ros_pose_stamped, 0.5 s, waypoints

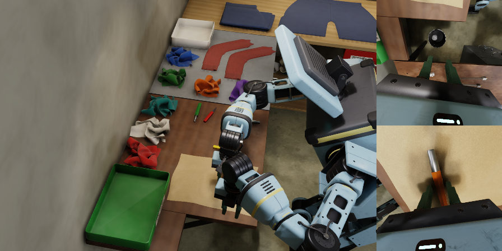R 463 117 25, 1 0 -100, 100 0 1, 34. L 418 388 171, 0 0 -100, -98 17 0, 32. Base. Camera 399 1349 1387, 13 -74 -67, -98 -20 3
right_pose: {position: {x: 0.4635, y: 0.1165, z: 0.0254}, orientation: {x: 0.708, y: 0.707, z: 0.005, w: 0.003}}
right_gripper: {position: 0.0335}
left_pose: {position: {x: 0.4180, y: 0.3876, z: 0.1710}, orientation: {x: -0.643, y: 0.766, z: 0.000, w: 0.003}}
left_gripper: {position: 0.0320}
base: {forward: 0.0000, left: 0.0000, turn_left: 0.000}

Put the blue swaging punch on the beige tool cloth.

right_pose: {position: {x: 0.4591, y: 0.0674, z: 0.0671}, orientation: {x: 0.619, y: 0.785, z: 0.003, w: 0.005}}
left_pose: {position: {x: 0.4182, y: 0.3873, z: 0.1713}, orientation: {x: -0.643, y: 0.766, z: 0.001, w: 0.003}}
base: {forward: 0.0000, left: -0.0002, turn_left: 0.000}
